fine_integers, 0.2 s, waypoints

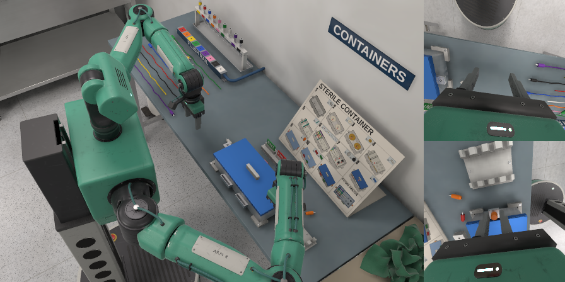R 538 -227 82, 1 0 -100, -98 -21 -1, 24. L 372 232 108, 0 0 -100, -21 98 0, 70. Base. Camera 83 -794 1274, 21 60 -77, 94 -34 0
53800,-22651,8174,-24382,19761,-105,2369,37186,23152,10759,3260,-31240,-30,6969,0,0,0

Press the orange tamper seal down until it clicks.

53776,-22706,8586,-24365,19742,-101,2869,37212,23148,10759,3254,-31251,-25,6969,-3,-16,-4
